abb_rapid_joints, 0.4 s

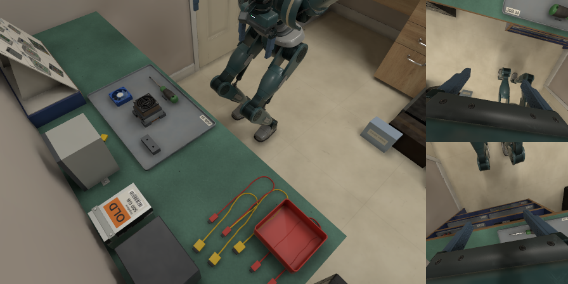R joints 128 26 -97 93 -56 98 -113, 408 -83 244, 0 0 -100, 0 100 0, 110. L joints -21 136 37 93 133 -93 28, 420 308 255, 0 0 -100, 0 -100 0, 110. Torso joints 248. Base. Camera 1000 806 778, -36 -45 -82, -77 64 -1
T_ROB_R: MoveAbsJ [128.0,26.2,-97.0,92.8,-55.6,98.4,-113.0], vmax, fine, tool0;
T_ROB_R: g_MoveTo 110.0;
T_ROB_L: MoveAbsJ [-21.2,136.1,36.6,93.2,132.6,-93.2,27.9], vmax, fine, tool0;
T_ROB_L: g_MoveTo 110.0;
Set_torso [247.8];
Set_base [0.0,0.0,0.0];

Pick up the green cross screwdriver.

T_ROB_R: MoveAbsJ [127.7,25.9,-97.1,92.3,-55.7,98.4,-113.2], vmax, fine, tool0;
T_ROB_L: MoveAbsJ [-21.7,136.2,36.5,92.8,132.6,-93.2,27.6], vmax, fine, tool0;
Set_base [9.1,2.7,0.0];
